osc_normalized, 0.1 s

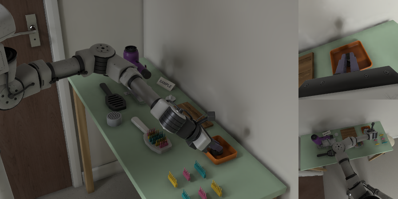R 737 -454 30, 67 -34 -66, -46 -89 0, 12. Base. Camera -103 -955 829, 60 59 -54, 70 -71 0

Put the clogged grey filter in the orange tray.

[0.000, 0.000, 0.000, 0.000, 0.000, 0.000, 0.57, 0.000, 0.000, 0.000]
